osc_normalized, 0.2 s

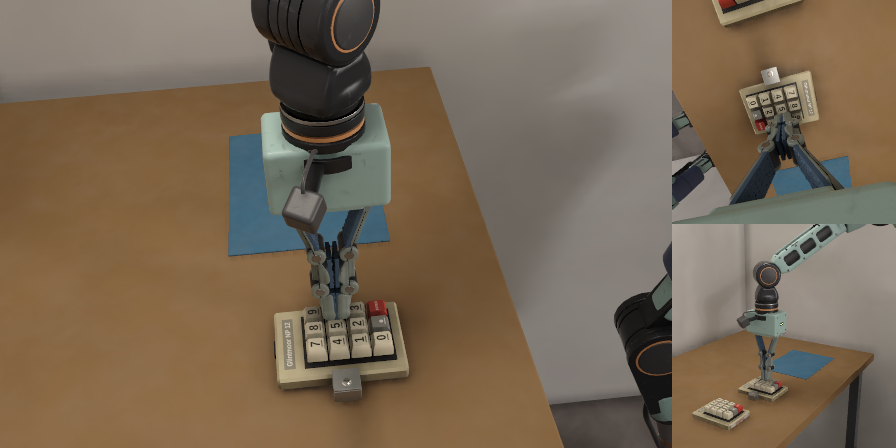R 580 164 50, 0 0 -100, 100 3 0, 0. Base. Camera 593 695 590, -3 -76 -65, -100 7 -4

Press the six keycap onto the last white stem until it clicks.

[-0.009, 0.046, 0.194, 0.003, -0.004, -0.003, 0.42, 0.000, 0.000, 0.000]
